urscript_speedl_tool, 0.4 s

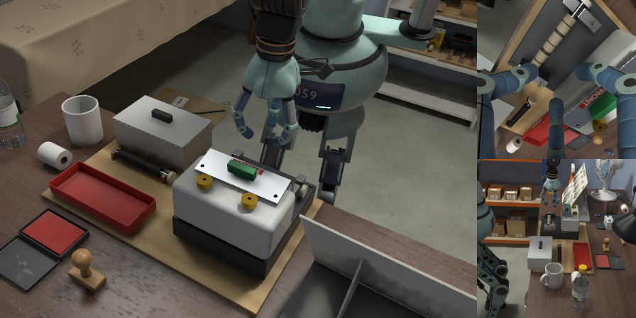R 72 452 606, 1 100 0, -37 1 -93, 44, tips 0 -30 146, 26 15 146, -26 15 147. Base. Camera 648, 3 65 76, 100 -5 0

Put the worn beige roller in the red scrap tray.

speedl(in_tool([0.004, -0.015, 0.129, -0.02, -0.01, 0.25]), a=5)
rq_move(176)
set_thumb([0.000, 0.000, 0.000])
set_index([0.000, 0.000, 0.000])
set_middle([0.000, 0.000, 0.000])
set_base([0.000, 0.000, 0.000])
